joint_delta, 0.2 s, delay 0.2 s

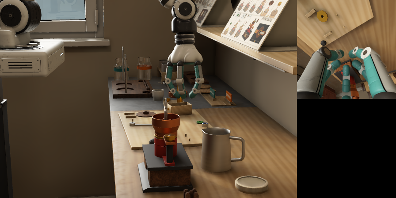R joints 8 32 105 -13 42 78, 586 -113 173, 2 -16 -99, 24 -96 16, 28, tips 0 -22 147, 21 -7 146, 13 18 146, -13 17 146, -21 -7 146. Torso joints 761. Base. Camera 472 -1559 488, 0 97 -22, 100 0 -1

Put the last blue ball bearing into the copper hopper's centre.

R415576411584525414501t500500500i500500500m501500500r500500500l500500500 B500500500
